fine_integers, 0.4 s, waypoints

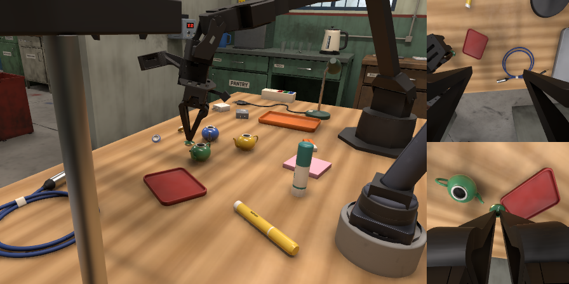R 345 -17 78, 12 15 -98, -57 82 6, 5. L 320 146 266, 1 0 -100, 2 100 0, 66. Camera -7 396 276, 54 -76 -37, -81 -59 4
34474,-1705,7780,-8764,28462,1683,456,31972,14650,26583,322,31319,15,6600

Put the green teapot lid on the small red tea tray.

32155,4537,4778,-10165,28051,1757,125,31991,14652,26566,323,31309,27,6600
